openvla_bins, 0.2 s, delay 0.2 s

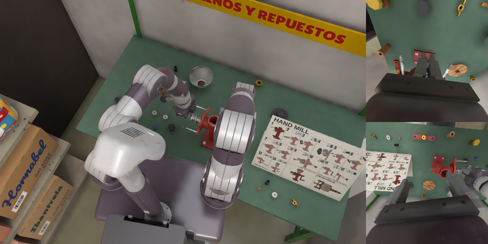R 193 5 1230, 4 40 91, -98 -14 11, 94. L 26 -25 1498, 19 46 87, 41 -84 35, 11. Base. Camera 1515, -4 -41 -91

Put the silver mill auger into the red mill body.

128 128 128 128 128 128 255 137 131 126 128 128 128 0 128 128 128
